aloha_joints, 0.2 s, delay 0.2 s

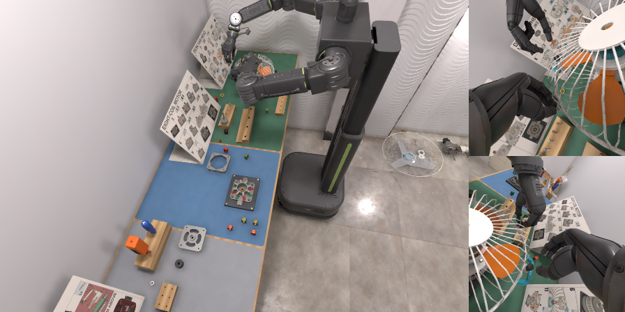R joints 78 49 -93 74 123 -53 -66, 575 -225 228, 2 6 -100, 27 96 6, 22, tips 12 22 105, 20 57 106, 5 57 105, -8 34 55, -18 33 50. L joints 73 8 -101 89 32 -61 72, 513 -112 179, 8 1 -100, -88 46 -7, 8, tips 13 -28 105, 21 -49 105, 6 -47 105, -9 -36 47, -18 -35 42. Torso joints 861. Base. Camera 174 1001 1127, 21 -53 -82, -97 -23 -9
[1.274, 0.132, -1.767, 1.550, 0.558, -1.059, 1.258, 0.10, 0.013, -0.028, 0.105, 0.021, -0.049, 0.105, 0.006, -0.047, 0.105, -0.009, -0.036, 0.047, -0.018, -0.035, 0.042, 1.354, 0.862, -1.616, 1.288, 2.147, -0.933, -1.149, 0.28, 0.012, 0.022, 0.105, 0.020, 0.057, 0.106, 0.005, 0.057, 0.105, -0.008, 0.034, 0.055, -0.018, 0.033, 0.050, 0.861, 0.000, 0.000, 0.000]

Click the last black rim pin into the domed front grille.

[1.272, 0.134, -1.768, 1.554, 0.556, -1.062, 1.260, 0.19, 0.012, -0.023, 0.105, 0.021, -0.055, 0.106, 0.006, -0.053, 0.105, -0.009, -0.036, 0.047, -0.018, -0.035, 0.042, 1.356, 0.864, -1.617, 1.293, 2.145, -0.932, -1.145, 0.28, 0.013, 0.022, 0.105, 0.020, 0.057, 0.106, 0.005, 0.057, 0.105, -0.009, 0.034, 0.054, -0.018, 0.033, 0.050, 0.861, 0.000, 0.000, 0.000]
